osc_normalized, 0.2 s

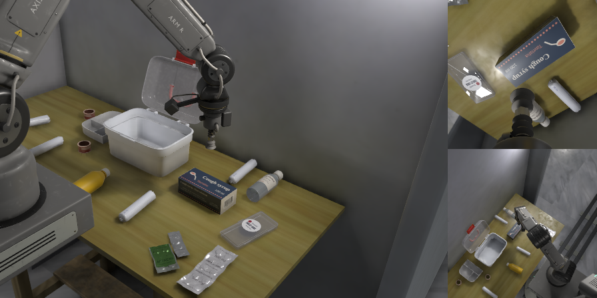R 486 -149 900, -1 0 -100, 45 89 0, 40. Base. Camera -257 -699 1443, 71 49 -51, 59 -80 6

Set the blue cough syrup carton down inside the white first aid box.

[0.047, 0.048, -0.203, -0.003, -0.005, -0.086, -1.00, 0.000, 0.000, 0.000]
